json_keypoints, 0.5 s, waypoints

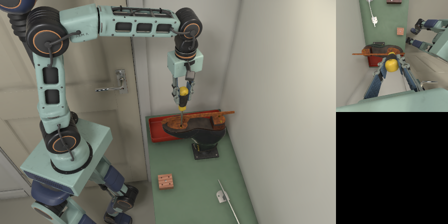R 361 261 1194, 0 0 -100, -73 -68 0, 32. Base. Camera 542 -382 1891, -22 61 -76, 94 34 0
{"arm": {"points": [361.1, 261.4, 1313.8, 379.5, 278.8, 1193.7, 341.7, 243.7, 1193.9]}, "base": [0.0, 0.0, 0.000]}

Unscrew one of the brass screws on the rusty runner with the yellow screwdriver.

{"arm": {"points": [361.0, 259.8, 1311.8, 358.4, 268.9, 1191.7, 364.2, 249.8, 1191.8]}, "base": [0.3, 0.0, 0.000]}
